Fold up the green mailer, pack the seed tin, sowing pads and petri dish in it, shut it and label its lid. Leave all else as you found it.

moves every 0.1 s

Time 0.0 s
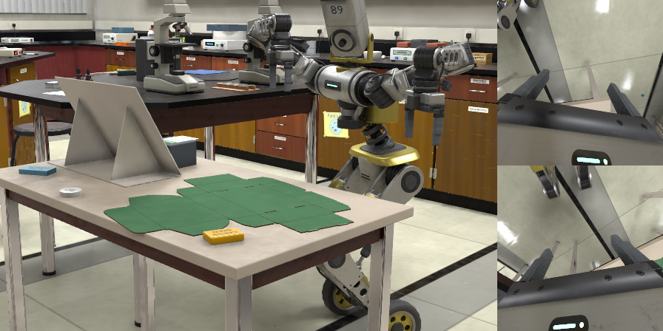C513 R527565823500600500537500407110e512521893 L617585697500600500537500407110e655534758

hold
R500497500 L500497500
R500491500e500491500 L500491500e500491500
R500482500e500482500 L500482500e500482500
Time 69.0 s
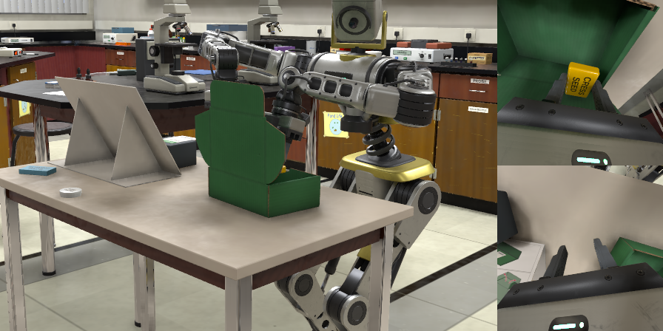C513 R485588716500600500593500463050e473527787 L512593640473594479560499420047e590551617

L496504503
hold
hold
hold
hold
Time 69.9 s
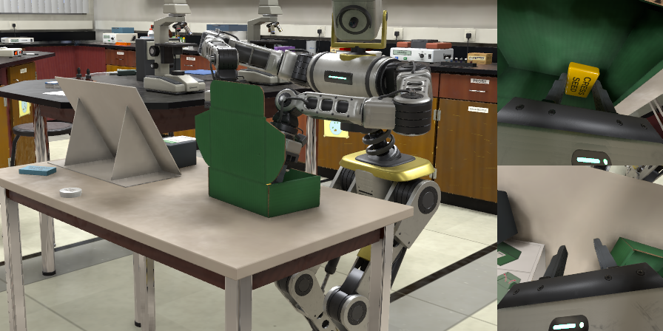C513 R485588716500600500593500463050e473527787 L511606641473594479560500420047e589556618

L500528500
L501517500
L501507500
hold
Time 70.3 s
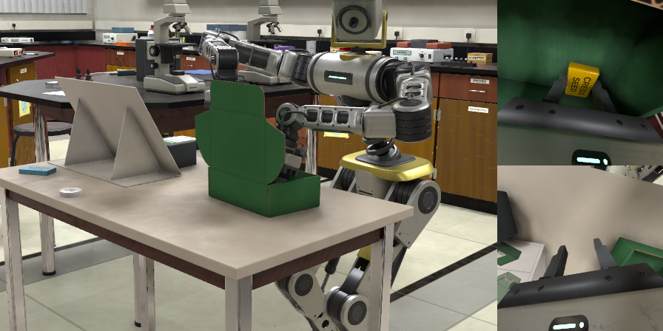C513 R485588716500600500593500463050e473527787 L511614641473594479560500420047e590560619

hold
L500500500500500500510
hold
hold
hold
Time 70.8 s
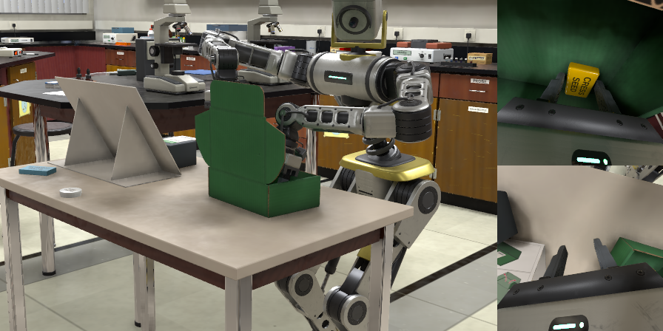C513 R485588716500600500593500463050e473527787 L511614641473594479560500420057e590560619

L499489500
L499471500
L500457500
L501453500
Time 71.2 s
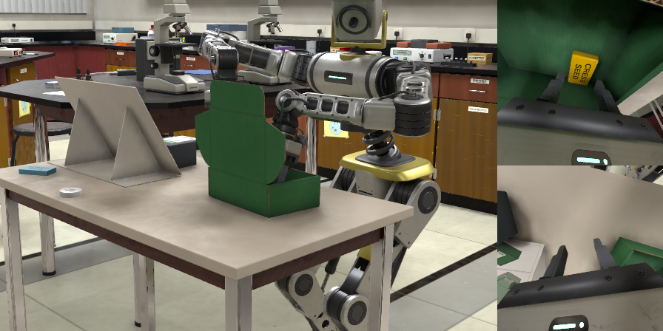C513 R485588716500600500593500463050e473527787 L511604641472594479560500420057e589556618

L506458497501497499500e500478498
L515466492503493497500
L524472487505489495500
L530476483506486494500
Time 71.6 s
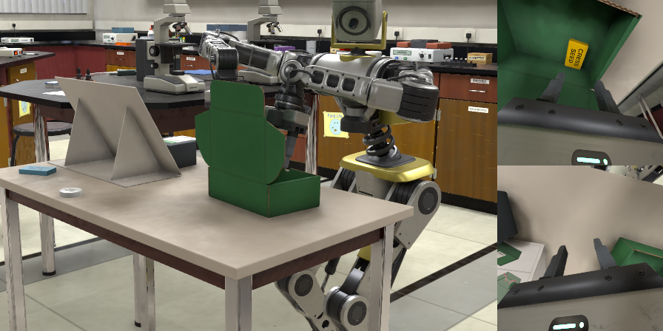C513 R485588716500600500593500463050e473527787 L515589639476595480565500424057e593548617

L533479482506485494500
L533480482506485494500
L526485486505488495500
L512492493
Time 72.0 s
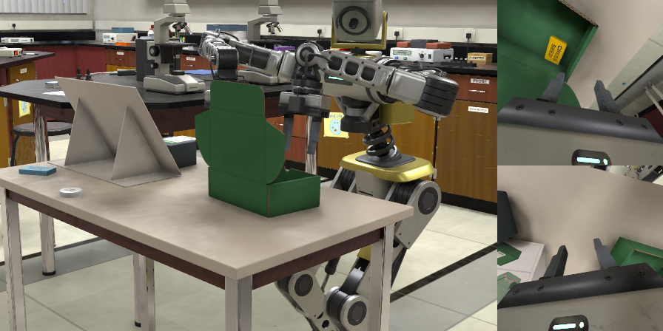C513 R485588716500600500593500463050e473527787 L529580631488598485580501440057e602545615

hold
hold
L500501500
R500498500e500497500 L500499500e500497500
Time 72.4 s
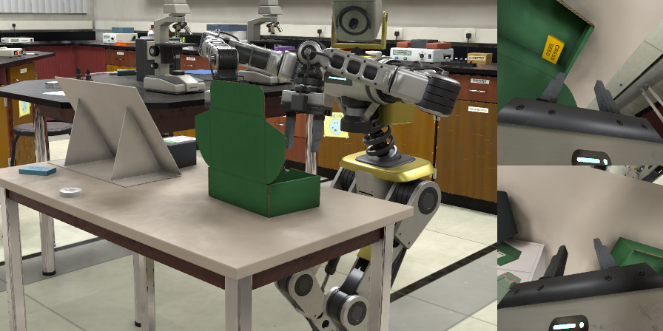C513 R485588716500600500593500463050e473527787 L531579630490598486582500442057e602545615

R500494500e500492500 L500495500e500493500
R500488500e500487500 L500488500e500487500
R500482500e500482500 L500482500e500482500
R500476500e500478500 L500476500e499478500
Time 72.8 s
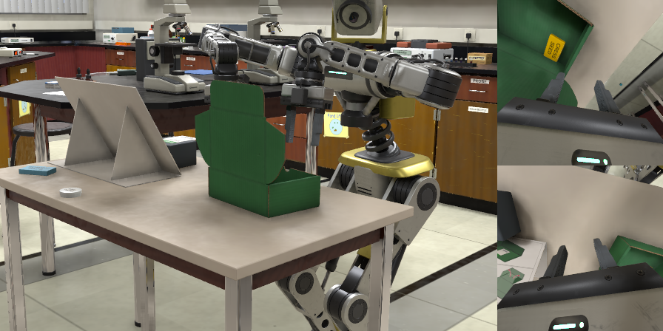C513 R485583716500600500593500463050e473522787 L531574630490598486582500442057e602540615

R500472500e501476500 L500472500e498476500
R500477500e500479500 L500477500e499479500
R500480500e500480500 L500480500e500480500
R500481500e500480500 L500481500e500479500
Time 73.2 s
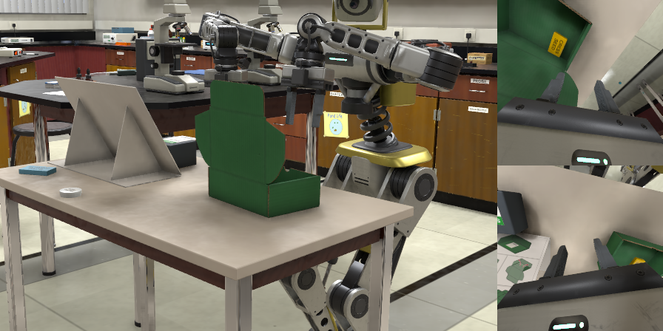C513 R485572716500600500593500463050e473513787 L531564630490598486582500442057e602530616

R500481500e500480500 L500481500e500480500
R500479500e500480500 L500479500e499480500
R500480500e500480500 L500480500e499480500
R500481500e500480500 L500481500e500480500
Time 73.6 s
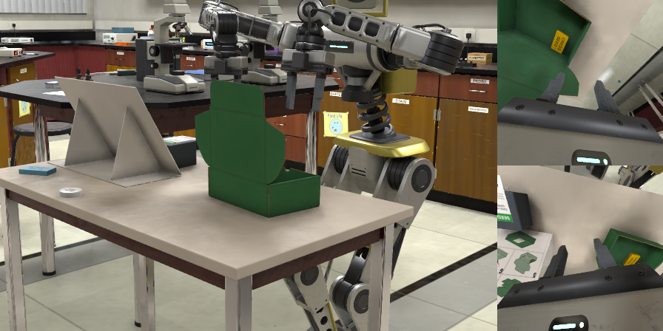C513 R485565716500600500593500463050e473504787 L531556630490598486582500442057e602521616

R500481500e500480500 L500480500e500480500
R500480500e500480500 L500479500e500480500
R500481500e500480500 L500481500e500480500
R500481500e500481500 L500482500e500480500
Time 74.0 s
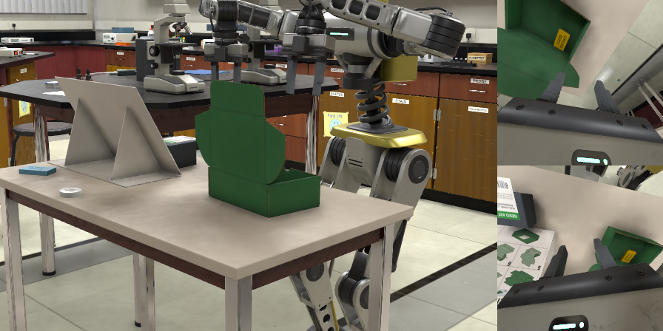C513 R485555716500600500593500463050e474495787 L531546630490598486582500442057e602513616

R500482500e500482500 L500483500e500481500
R500486500e499484499 L500486500e500483500
R500493500e499489499 L500492500e501489500
L500498500
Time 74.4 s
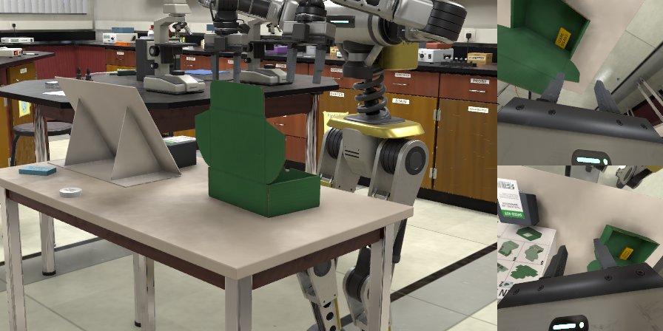C513 R485549716500600500593500463050e473488787 L531540630490598486582500442057e602506615

hold
hold
hold
hold
B500500498
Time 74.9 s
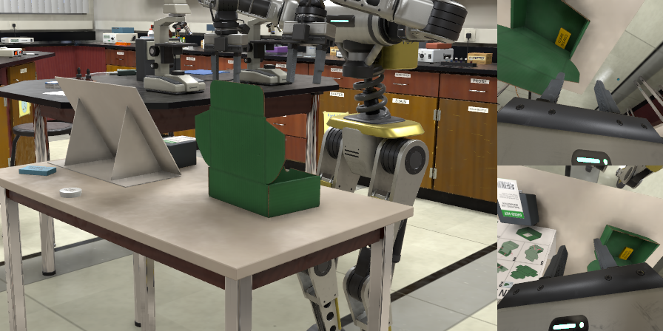C513 R485549716500600500593500463050e473488787 L531540630490598486582500442057e602506615

B499500491
B497500481
B496500471
B495500463
